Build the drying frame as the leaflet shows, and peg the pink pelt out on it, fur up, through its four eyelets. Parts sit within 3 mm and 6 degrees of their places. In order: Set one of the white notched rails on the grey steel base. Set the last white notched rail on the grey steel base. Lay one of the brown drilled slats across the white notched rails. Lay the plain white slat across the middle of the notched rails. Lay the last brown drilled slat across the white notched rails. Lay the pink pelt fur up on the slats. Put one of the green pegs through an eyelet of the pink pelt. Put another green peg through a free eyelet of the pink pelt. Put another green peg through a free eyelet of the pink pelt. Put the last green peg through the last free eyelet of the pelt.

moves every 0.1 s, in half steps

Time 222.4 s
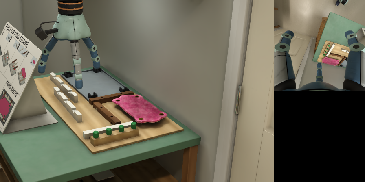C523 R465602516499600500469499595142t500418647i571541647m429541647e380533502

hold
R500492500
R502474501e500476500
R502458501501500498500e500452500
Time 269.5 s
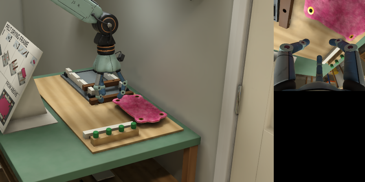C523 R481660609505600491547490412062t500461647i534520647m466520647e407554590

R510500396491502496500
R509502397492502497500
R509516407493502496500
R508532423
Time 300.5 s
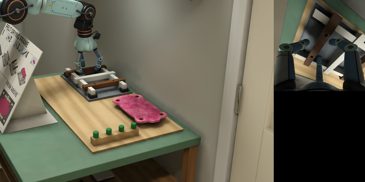C523 R452668703502599510551508414061t500461646i533519646m466519646e395589633

R506458487500506500500
R519456465497518501500
R531464439497528501500
R540482423497534501500
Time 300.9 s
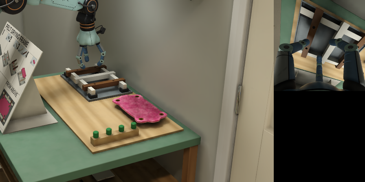C523 R458660694503600509537507407061t500461646i533519646m466519646e396580629

R542494420496536499500
R541500424494536501500
R538500429496536502500
R537500431496538502500
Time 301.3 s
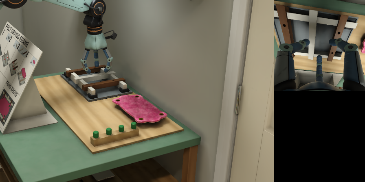C523 R467660678504600505509504401061t500461646i533519646m466519646e400573621

R536500432494538501500
R535500434494536501500
R534500436496536502500
R534500436496536502500
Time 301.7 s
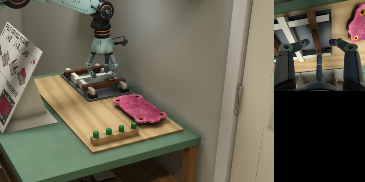C523 R475660663503600500481501402061t500461646i533519646m466519646e404572615

R532500437496536502500
R535500437496536502500
R535500437498536503500
R534500436498536503500
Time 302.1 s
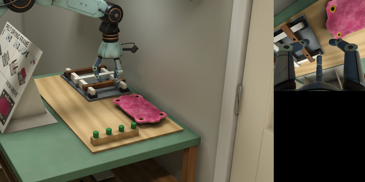C523 R482660649501600498455498411061t500461646i533519646m466519646e409573609

R536500432498536503500
R536502432497536505500
R538502429497536505500
R540500423498536503500
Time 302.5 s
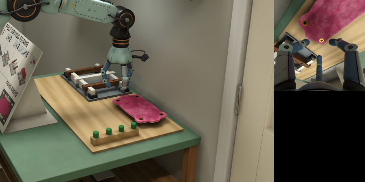C523 R491660634497600496432495427061t500461646i533519646m466519646e415579602

R541504421498534503500
R541516421498534503500
R532528437499528502500
R517536468499516502500
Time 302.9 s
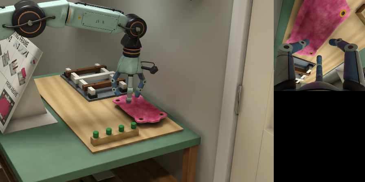C523 R499664619494600496417493444061t500461646i533519646m466519646e421589594

R506530492499508502500
hold
R500502500
hold
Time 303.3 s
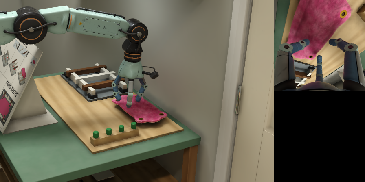C523 R499667619493600496416492446061t500461646i533519646m466519646e422594594

hold
Rt500478500i516509501m484509501
Rt500484501
Rt500477499i516509500m484509500
